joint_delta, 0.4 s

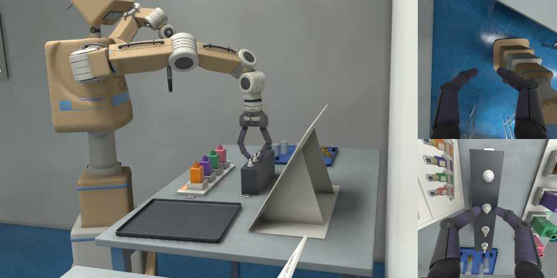R joints 100 8 -135 41 -65 38 -28, 530 -279 956, 0 0 -100, -92 40 0, 24, tips 0 -20 146, 0 20 147. L joints 153 52 -127 136 -76 35 -104, 269 334 1122, 0 0 -100, 0 -100 0, 34, tips 0 26 146, 0 -25 147. Torso joints 558. Base. Camera 284 -1819 1357, 6 97 -21, 100 -8 -5

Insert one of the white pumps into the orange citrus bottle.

R494500500497505497501491t500506499i500491498 L500500500500500500500501t500500500i500500500 B500500500
